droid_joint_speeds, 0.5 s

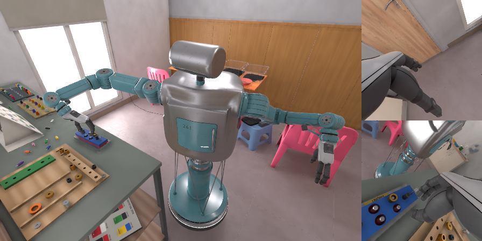R joints 71 102 -68 80 130 -103 -119, 286 -561 102, 0 2 -100, -17 98 2, 34, tips 15 22 125, 24 71 126, 6 72 126. L joints -42 18 88 124 90 -87 -37, 145 540 50, 0 0 -100, -100 0 0, 96, tips 15 12 123, 21 -106 124, 4 -106 125. Torso joints 218. Base. Camera 832 165 676, -78 -28 -56, -33 94 -1

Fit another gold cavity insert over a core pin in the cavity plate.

[0.05, -0.39, 0.23, -0.20, -0.11, 0.31, 0.80, 0.64, 0.000, 0.000, 0.000, 0.000, 0.000, 0.000, 0.000, 0.000, 0.000, 0.00, 0.00, 0.00, 0.00, 0.00, 0.00, 0.00, 0.00, 0.000, 0.000, 0.000, 0.000, 0.000, 0.000, 0.000, 0.000, 0.000, 0.000, 0.000, 0.000, 0.000]
